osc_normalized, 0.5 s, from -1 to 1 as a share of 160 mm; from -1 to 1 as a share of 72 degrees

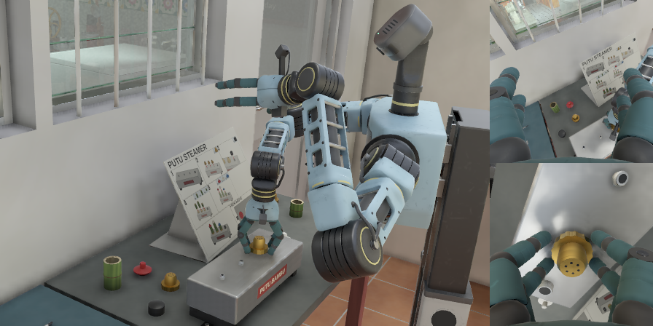R 356 46 118, 0 -1 -100, 97 22 0, 43, tips 19 -30 131, 19 30 131, -19 30 131, -19 -30 131. L 382 196 535, 73 -60 -33, -68 -71 -20, 112, tips 19 66 131, 19 -66 131, -19 -66 131, -19 66 131. Base. Camera 119 1395 826, 20 -92 -33, -97 -23 7

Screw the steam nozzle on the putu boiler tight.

[0.003, -0.002, 0.001, 0.002, -0.001, 0.643, 0.23, 0.000, 0.000, 0.000, 0.000, 0.000, 0.000, 0.000, 0.000, 0.000, 0.000, 0.000, 0.000, 0.000, 0.000, 0.000, 0.000, 0.000, 0.000, -1.00, 0.000, 0.000, 0.000, 0.000, 0.000, 0.000, 0.000, 0.000, 0.000, 0.000, 0.000, 0.000, 0.000, 0.000, 0.000]
